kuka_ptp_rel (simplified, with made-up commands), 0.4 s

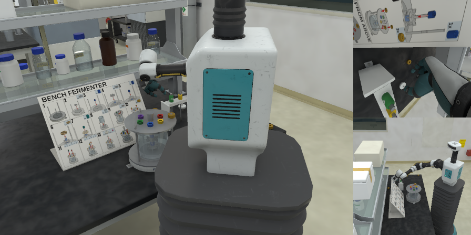R joints -4 65 93 32 -83 9, 324 -652 148, -52 -39 -76, 85 -34 -41, 28, tips 15 17 124, 15 77 125, 6 43 74, -10 40 66, -22 39 59. Torso joints 448. Base. Camera -28 628 710, 18 -87 -46, -98 -19 -4

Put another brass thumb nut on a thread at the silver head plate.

PTP_REL {A1 4.77, A2 -6.13, A3 -17.84, A4 1.78, A5 22.54, A6 -3.49}
